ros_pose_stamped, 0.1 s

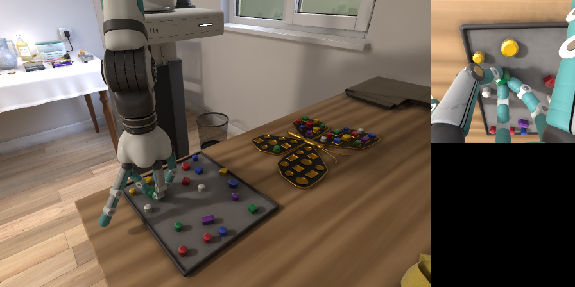R 514 -253 24, 0 0 -100, 79 61 0, 13, tips 0 -14 147, 109 -35 133, 9 12 146, -9 12 147, -110 -36 132. Camera 931 -385 385, -70 50 -52, 59 81 -2
pose: {position: {x: 0.5141, y: -0.2528, z: 0.0239}, orientation: {x: 0.442, y: 0.897, z: 0.000, w: 0.000}}
gripper: {position: 0.0134}
thumb: {thumb_x: 0.0000, thumb_y: -0.0144, thumb_z: 0.1467}
index: {index_x: 0.1087, index_y: -0.0352, index_z: 0.1328}
middle: {middle_x: 0.0087, middle_y: 0.0123, middle_z: 0.1465}
ring: {ring_x: -0.0086, ring_y: 0.0119, ring_z: 0.1468}
little: {little_x: -0.1102, little_y: -0.0356, little_z: 0.1318}

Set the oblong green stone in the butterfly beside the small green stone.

pose: {position: {x: 0.5140, y: -0.2528, z: 0.0340}, orientation: {x: 0.442, y: 0.897, z: 0.000, w: 0.000}}
gripper: {position: 0.0097}
thumb: {thumb_x: 0.0000, thumb_y: -0.0128, thumb_z: 0.1461}
index: {index_x: 0.1084, index_y: -0.0351, index_z: 0.1331}
middle: {middle_x: 0.0084, middle_y: 0.0114, middle_z: 0.1459}
ring: {ring_x: -0.0077, ring_y: 0.0100, ring_z: 0.1457}
little: {little_x: -0.1101, little_y: -0.0355, little_z: 0.1319}
